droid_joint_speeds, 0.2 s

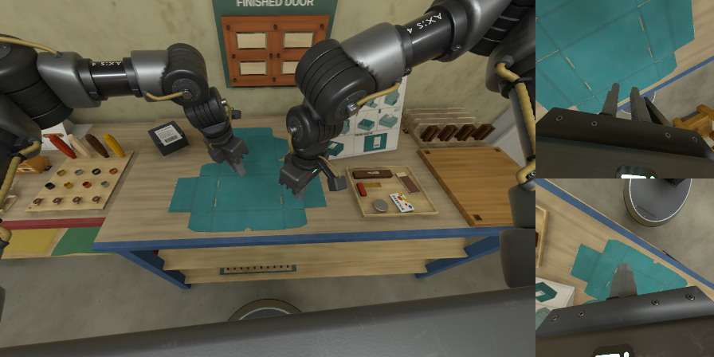R joints 117 16 -108 128 -66 15 161, 394 -112 206, -2 0 -100, -64 77 1, 0. L joints 101 15 -99 97 -69 12 -47, 516 44 176, -1 -22 -98, -66 -73 17, 20. Torso joints 750. Base. Camera 126 -7 619, 62 -6 -78, -9 -100 0

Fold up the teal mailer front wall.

[-0.17, -0.30, 0.02, -0.14, 0.04, -0.14, -0.27, 1.00, -0.29, -0.03, 0.15, -0.41, 0.00, -0.09, 1.19, 0.81, 0.001, 0.000, 0.000, 0.00]
